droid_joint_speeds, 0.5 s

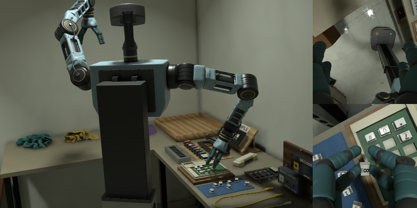R joints 56 73 -106 93 114 -49 -5, 297 -312 88, -22 46 -86, 98 13 -18, 9, tips 19 -13 131, 19 12 131, -19 14 132, -19 -14 131. L joints 153 30 -142 51 136 -115 96, 470 346 710, 0 0 -100, 0 -100 0, 112, tips 19 66 131, 19 -66 131, -19 -66 131, -19 66 131. Torso joints 885. Base. Camera -1552 -482 836, 95 22 -22, 22 -97 -6

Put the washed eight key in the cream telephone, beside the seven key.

[-0.03, 0.07, -0.25, 0.33, 0.06, 1.18, 1.34, 0.92, 0.000, 0.000, 0.000, 0.000, 0.000, 0.000, 0.000, -0.002, -0.002, 0.000, 0.000, 0.000, 0.00, 0.00, 0.00, -0.01, 0.00, 0.00, 0.00, 0.00, 0.000, 0.000, 0.000, 0.000, 0.000, 0.000, 0.000, 0.000, 0.000, 0.000, 0.000, 0.000, 0.000, 0.000, 0.000, 0.000]
